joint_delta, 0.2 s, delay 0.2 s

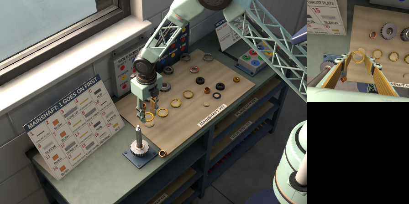R joints -27 44 108 -1 28 27, 700 334 105, 1 0 -100, 0 -100 0, 56. Torso joints 153. Camera -238 1136 1531, 50 -45 -74, -68 -73 -2

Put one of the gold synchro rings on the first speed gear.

R452438490506577542491
